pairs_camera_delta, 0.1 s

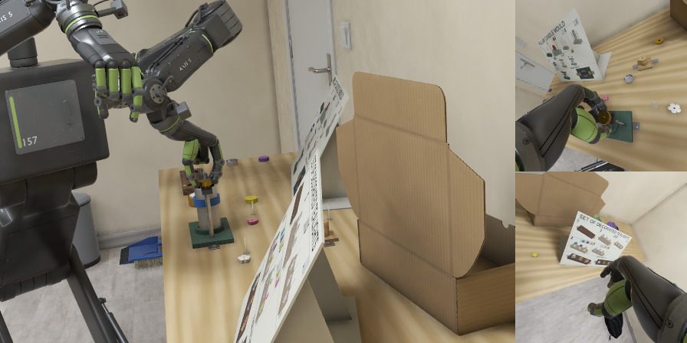R -227 -97 1143, 1 98 20, 78 11 -62, 39, tips 15 10 125, 15 83 125, 6 44 74, -10 41 66, -22 39 59. L -111 16 1482, 10 96 25, -78 23 -59, 26, tips 15 -23 124, 23 -66 125, 6 -63 126, -10 -40 66, -21 -39 60. Base. Camera 525, -10 -96 -25

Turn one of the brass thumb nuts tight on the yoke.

R: position x=+0 y=+0 z=+0 rotation rx=+0.0 ry=+0.0 rz=-0.1 grip=+1 thumb thumb_x=+0 thumb_y=+0 thumb_z=+0 index index_x=+0 index_y=+0 index_z=+0 middle middle_x=+0 middle_y=+0 middle_z=+0 ring ring_x=+0 ring_y=+0 ring_z=+0 little little_x=+0 little_y=+0 little_z=-1 | L: position x=+0 y=+0 z=+0 rotation rx=+0.1 ry=+0.1 rz=+0.1 grip=-1 thumb thumb_x=+0 thumb_y=+1 thumb_z=+0 index index_x=+0 index_y=+6 index_z=+0 middle middle_x=+0 middle_y=-1 middle_z=-1 little little_x=+0 little_y=+0 little_z=+0 | base forward=+0 left=+0 turn_left=+0.0
